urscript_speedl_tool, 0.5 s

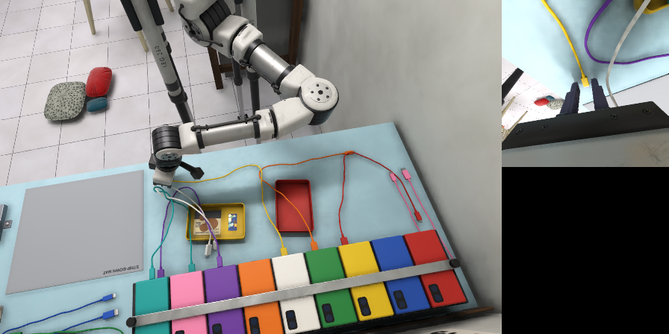R -282 770 347, -31 95 4, -14 0 -99, 23. Base. Camera 795, -4 90 44, 100 5 0

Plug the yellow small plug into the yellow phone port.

speedl(in_tool([0.003, 0.000, 0.015, 0.00, 0.00, 0.01]), a=5)
rq_move(202)
set_base([0.000, 0.000, 0.000])
